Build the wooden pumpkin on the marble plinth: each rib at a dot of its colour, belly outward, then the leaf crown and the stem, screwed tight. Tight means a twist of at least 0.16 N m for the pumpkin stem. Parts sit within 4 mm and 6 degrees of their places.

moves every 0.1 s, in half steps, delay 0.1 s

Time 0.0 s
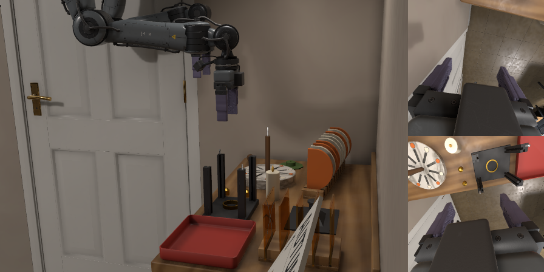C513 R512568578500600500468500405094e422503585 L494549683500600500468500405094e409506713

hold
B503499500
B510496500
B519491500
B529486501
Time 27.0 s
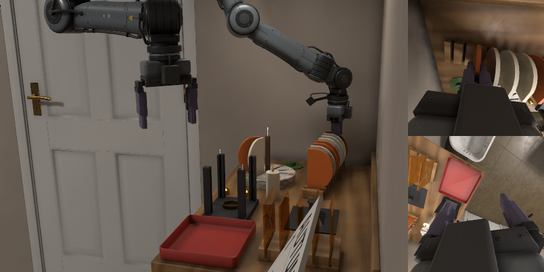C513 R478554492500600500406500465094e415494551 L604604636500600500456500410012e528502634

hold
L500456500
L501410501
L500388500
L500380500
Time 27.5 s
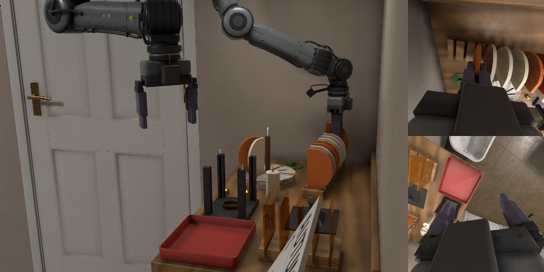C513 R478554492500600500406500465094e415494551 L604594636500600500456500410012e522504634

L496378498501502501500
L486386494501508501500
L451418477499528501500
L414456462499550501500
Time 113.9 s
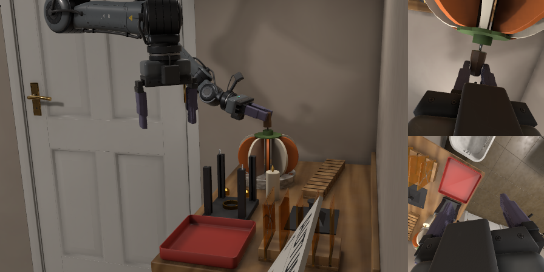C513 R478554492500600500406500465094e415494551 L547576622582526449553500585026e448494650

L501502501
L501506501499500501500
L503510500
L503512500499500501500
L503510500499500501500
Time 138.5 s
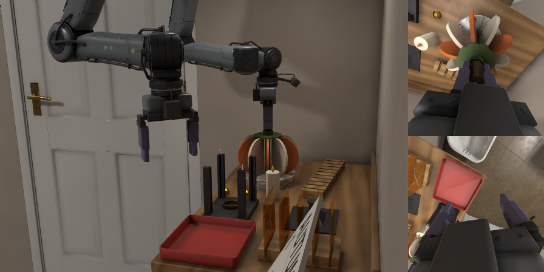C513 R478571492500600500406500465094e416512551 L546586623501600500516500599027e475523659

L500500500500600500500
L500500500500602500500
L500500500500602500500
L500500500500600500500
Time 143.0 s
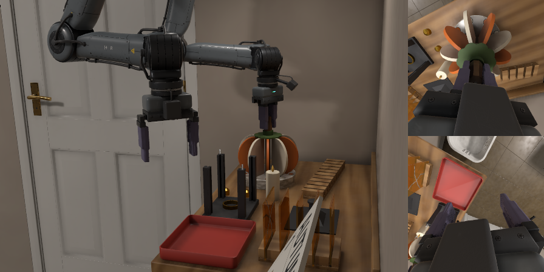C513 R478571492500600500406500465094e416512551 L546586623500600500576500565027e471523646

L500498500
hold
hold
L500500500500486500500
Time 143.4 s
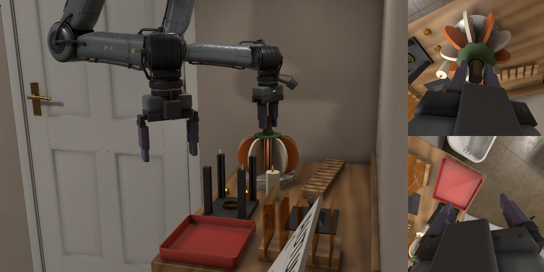C513 R478571492500600500406500465094e416511551 L546586623500600500576500565036e471523645

L500500500500446500500
L500500500500412500500
L499500501500400500500
L499500501500398500500
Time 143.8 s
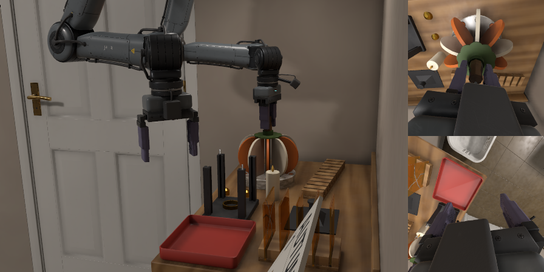C513 R478572493500600500406500465094e416512551 L546586623500600500546500589036e469522647

L500500500500398500500
L500500500500398500500
L500500500500398500500
L500500500500398500500
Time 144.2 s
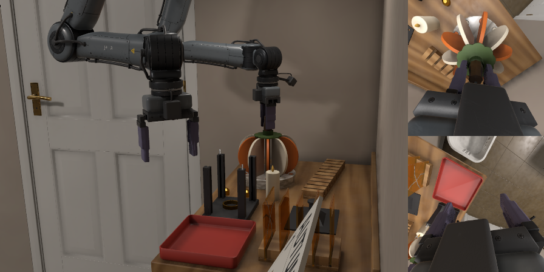C513 R478571492500600500406500465094e416512551 L546586623500600500469500595036e465521650

L500500500501398499500
L500500500501400499500
L500500500500400500500
L500500500500398500500
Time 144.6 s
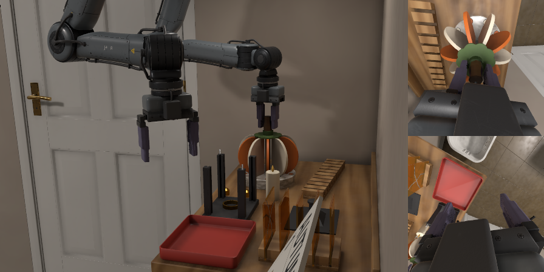C513 R478572493500600500406500465094e416512551 L546586623500600500410500544036e463519654

L500500500500398500500
L501500501500398500500
L500500500500398500500
L500500500500398500500
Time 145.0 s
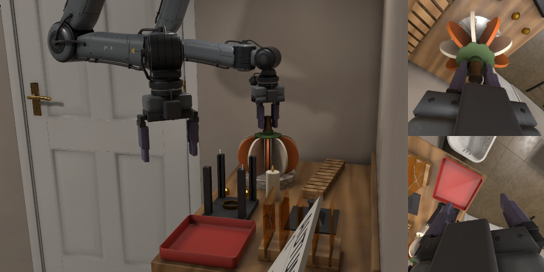C513 R478572493500600500406500465094e416512551 L546586623500600500406500467036e463519656

L500500500500398500500
L500500500500400500500
L500500500500400500500e516506512
L500500500500398500500
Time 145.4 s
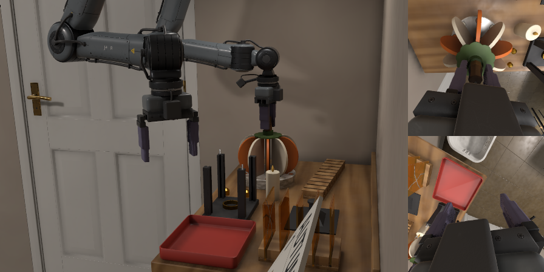C513 R478571492500600500406500465094e416512551 L546586623500600500458500409036e464519658

L500500500500398500500
L500500500500398500500
L500500500500398500500
L500500500500398500500
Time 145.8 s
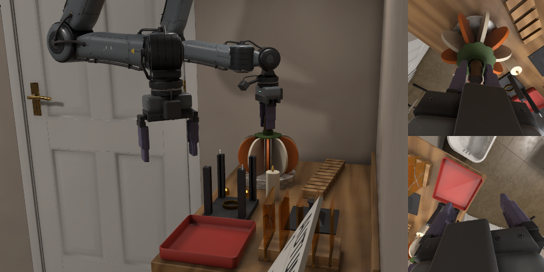C513 R478571492500600500406500465094e415512551 L546586623501600500535499406036e467520659

L500500500500398500500
L501500499499398501500
L500500500499400501500
L500500500501400501500e522504507
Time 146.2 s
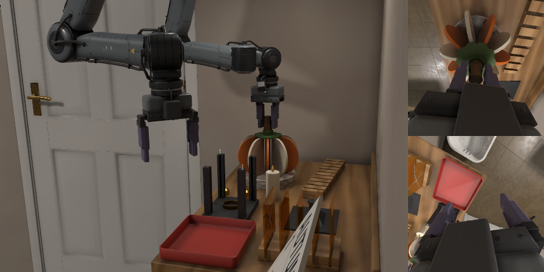C513 R478572493500600500406500465094e415512551 L546586623501600499592499460036e472522659

L501500501501398501500e514502509
L501500501500398500500e504502502
L499500499500398500500e501502501
L500500500500398500500e501500501
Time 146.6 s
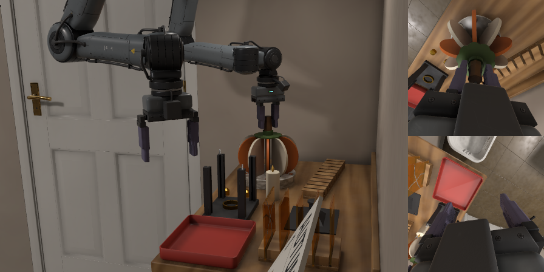C513 R478572493500600500406500465094e415512551 L546586623500600500593500537036e475523660

L501500501500396500500e500500500
L500500500500396500500e497500500
L499500499500398500500e501500501
L500500500500412500500
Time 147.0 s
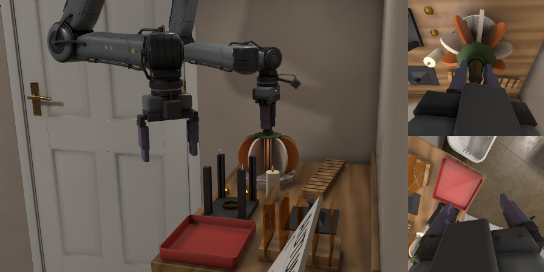C513 R478571492500600500406500465094e416512551 L546586623500600500538500592036e475522660

L500506500500450500500e495502488
L500510500
hold
hold
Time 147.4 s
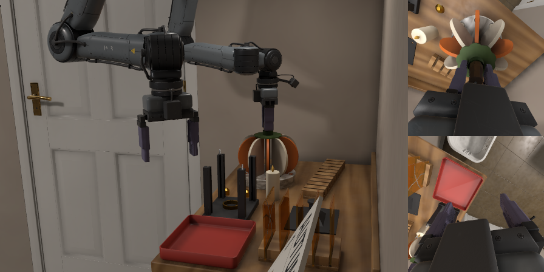C513 R478572492500600500406500465094e416512551 L546587623500600500497500600036e474523658

L500498500500500500464
hold
L500500500
hold
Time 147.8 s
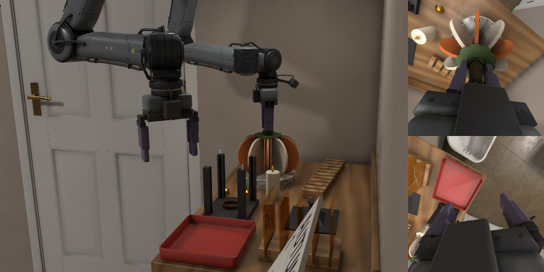C513 R478571492500600500406500465094e416512551 L546587623500600500497500600036e474523658

hold
hold
L500500500500502500500
L501500499500532500500
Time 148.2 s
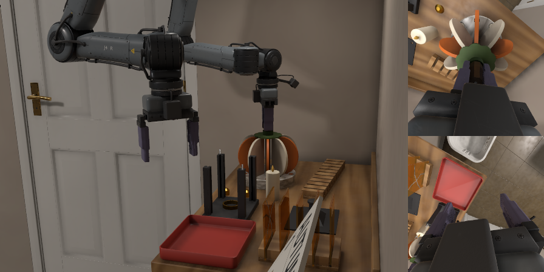C513 R478571493500600500406500465094e416512551 L546587623500600500497500600027e474523658

L501500499500574500500
L501500499500596500500
L500500500500602500500
L500500500500602500500
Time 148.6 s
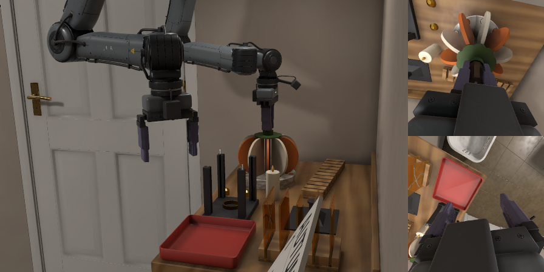C513 R477572493500600500406500465094e415512551 L546587623500600500543500590026e471522658

L501500499500602500500
L501500499500602500500
L501500499500602500500
L501500499500602500500
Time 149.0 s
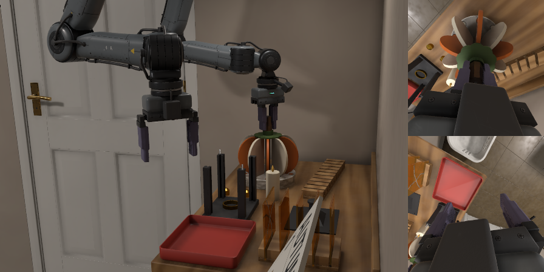C513 R477572493500600500406500465094e416512551 L546587623500600500595500532026e467520658

L501500499500602500500
L501500499500602500500
L501500499500600500500
L501500499500600500500
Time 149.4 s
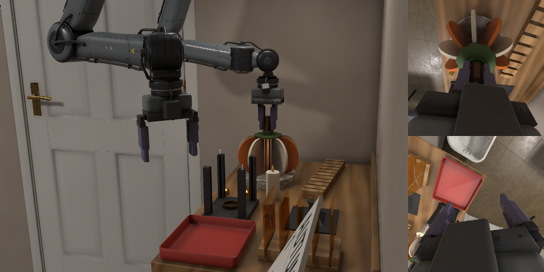C513 R478572493500600500406500465094e416512551 L546587623500600500589500454026e464519658

L501500499500602500500
L500500500500602500500
L500500500500602500500
L501500499500602500500
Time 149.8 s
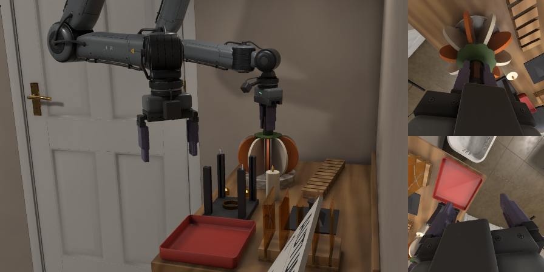C513 R478572493500600500406500465094e415512551 L546587623500600500530500405026e463519657

L501500499500602500500
L501498499500602500500
L500498500500602500500
L500498500500602500500e513508488
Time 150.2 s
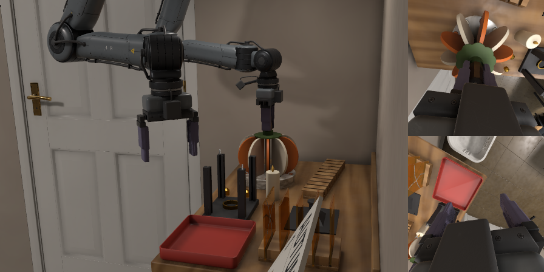C513 R478572493500600500406500465094e415512551 L546587623500600500453500412026e463520655

L500498500500600500500
L501498499500602500500
L501498499500602500500
L500498500500588500500
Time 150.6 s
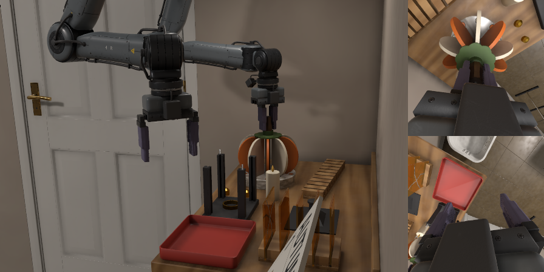C513 R478571492500600500406500465094e416512551 L546587623500600500404500472026e466521652

L500498500500570500500
L500498500501560499500
L500498500501558499500
L500498500500558500500
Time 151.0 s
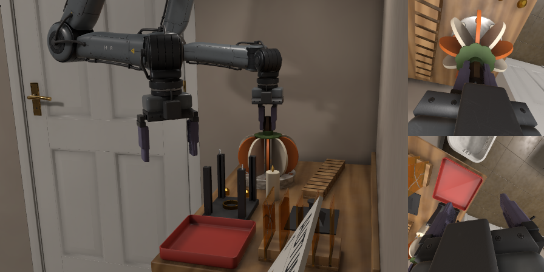C513 R478571492500600500406500465094e416512551 L546587623500600500404500529027e469522651

L501498499500556500500
L500500500500556500500e499500499
L501500501500558500500e491498502
L501500499500558500500
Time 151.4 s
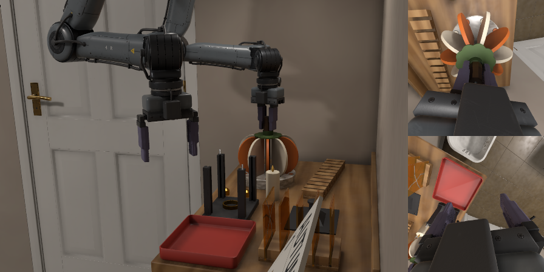C513 R478571493500600500406500465094e416512551 L546587623500600500426500567027e471523649

L500500500500556500500e500500503
L501500501499540499500
hold
L500500500500504500500
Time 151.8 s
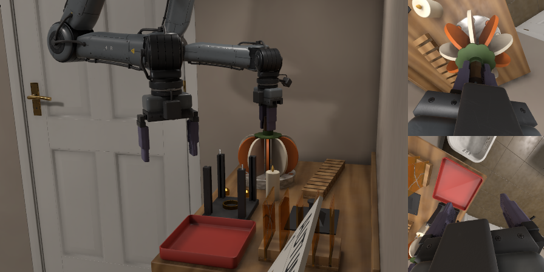C513 R478571493500600500406500465094e415512551 L546587623500600500456500590027e470523650

hold
hold
L500500500500514500500
L500500500500532500500e499500496
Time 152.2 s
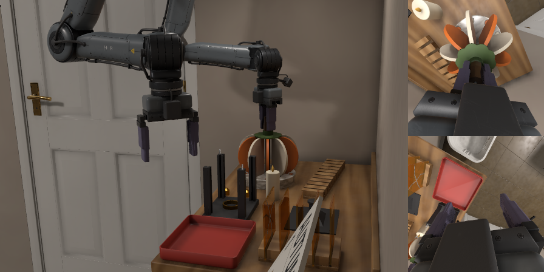C513 R478572493500600500406500465094e416512551 L546587623500600500458500591027e470523650

L500500500500542500500
L500500500500544500500e500500500
L500500500500546500500
L500500500500546500500e499500501
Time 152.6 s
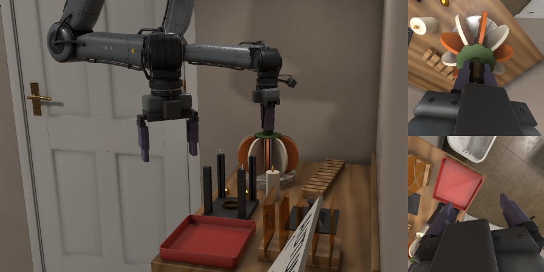C513 R478571492500600500406500465094e415512551 L546587623500600500485500599027e470523649

L500500500500546500500
L500500500500546500500e500500503
L500500500500532500500
hold
